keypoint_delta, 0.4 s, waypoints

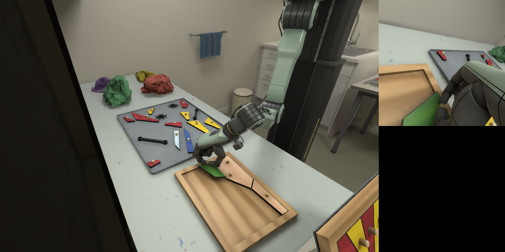R 58 533 573, -5 100 -4, -92 -3 40, 2, tips 22 38 129, 25 65 131, 8 54 76, -13 52 68. Base. Camera 566, -1 53 85, 100 2 0

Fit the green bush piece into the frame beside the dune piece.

R503509503491499498500499494t501504499i501496498m500500499r500500500 B500500500
